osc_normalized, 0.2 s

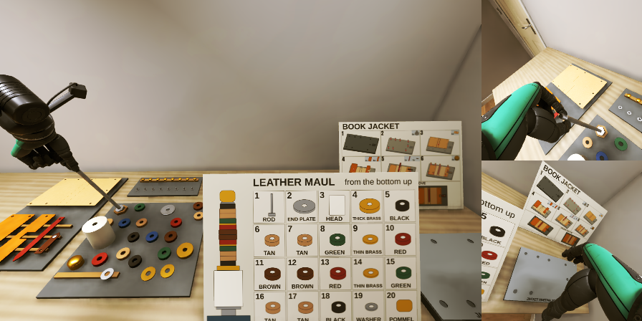R 379 -425 251, 0 0 -100, 97 -26 0, 96, tips 15 -12 123, 21 106 124, 4 106 125, -13 107 122, -28 104 102. L 537 477 221, 23 -7 -97, -31 -95 0, 1, tips 15 -35 124, 16 -56 125, 6 -44 70, -10 -41 63, -22 -40 56. Base. Camera 158 6 465, 87 6 -49, 7 -100 -1

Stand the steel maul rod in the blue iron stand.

[0.000, 0.000, 0.000, 0.000, 0.000, 0.000, -1.00, 0.000, 0.000, 0.000, 0.000, 0.000, 0.000, 0.000, 0.000, 0.000, 0.000, 0.000, 0.000, 0.000, 0.000, 0.000, 0.062, -0.026, 0.013, -0.019, -0.075, 0.004, 1.00, 0.000, 0.000, 0.000, 0.000, 0.000, 0.000, 0.000, 0.000, 0.000, 0.000, 0.000, 0.000, 0.005, 0.001, 0.007, 0.000, 0.000, 0.000]
